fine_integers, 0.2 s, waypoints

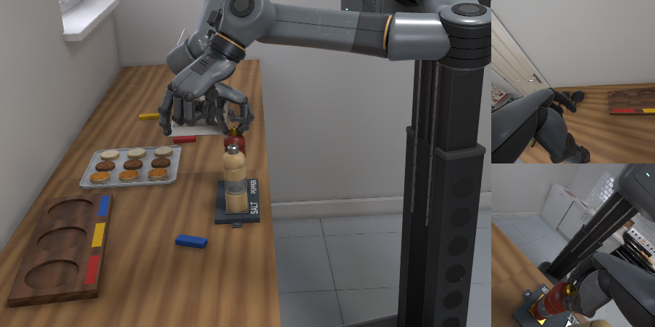R 430 -98 1035, -1 0 -100, -100 8 1, 21, tips 17 28 124, 25 66 125, 6 65 125, -13 40 66. L 600 338 1221, 7 -19 -98, -91 -42 1, 46, tips 17 -4 124, 27 -88 125, 6 -44 75, -13 -40 66. Base. Camera 751 1391 1610, -21 -89 -41, -97 25 -6
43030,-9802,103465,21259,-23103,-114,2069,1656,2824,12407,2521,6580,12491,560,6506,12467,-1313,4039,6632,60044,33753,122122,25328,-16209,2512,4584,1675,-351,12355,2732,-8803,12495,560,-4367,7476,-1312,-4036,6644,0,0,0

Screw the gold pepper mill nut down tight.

43048,-9790,103452,20022,-24185,-116,472,1756,3624,12207,2521,6180,12391,560,6206,12367,-1323,3980,6600,60033,33725,122139,25331,-16210,2510,4564,1667,-322,12360,2734,-8768,12489,560,-4368,7488,-1316,-4036,6654,-6,-2,0
